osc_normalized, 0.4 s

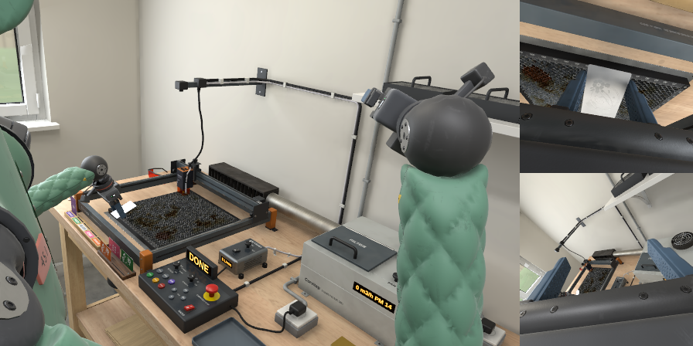R 670 -111 676, 59 80 -10, 72 -57 -40, 110. L 400 875 89, 37 9 -92, -24 97 0, 53. Base. Camera 170 -541 790, 47 81 -35, 88 -48 8

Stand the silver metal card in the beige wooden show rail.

[0.002, 0.002, -0.001, 0.000, 0.000, 0.000, -1.00, -0.196, 0.093, 0.034, 0.120, -0.449, 0.009, 0.10, 0.000, 0.000, 0.000]
